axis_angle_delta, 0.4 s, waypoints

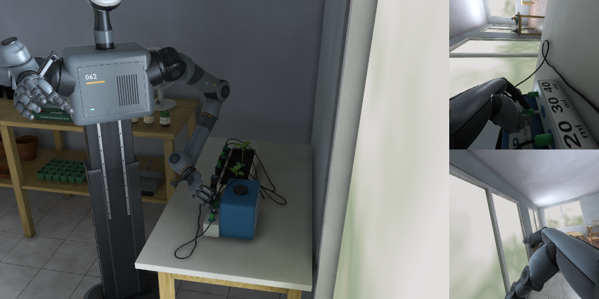R 504 -207 636, 72 50 -47, 69 -58 44, 96, tips 17 -13 122, 29 106 123, 6 107 125, -18 107 121. L 268 302 99, 46 66 -60, -88 44 -19, 1, tips 17 -35 123, 25 -59 125, 6 -45 63, -14 -43 57. Base. Camera 1576 -243 997, -82 37 -43, 41 91 1

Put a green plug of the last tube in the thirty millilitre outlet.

right position: 0.0 0.0 0.0
left position: 0.1 0.1 -0.2; rotation: -0.05 1.00 -0.07 0.8; gripper: 0.0; thumb: 0.2 -0.7 -0.2; index: -0.1 0.8 -0.3; middle: 0.0 0.0 0.1; ring: 0.0 0.0 0.0
base: 0.0 0.0 0.0
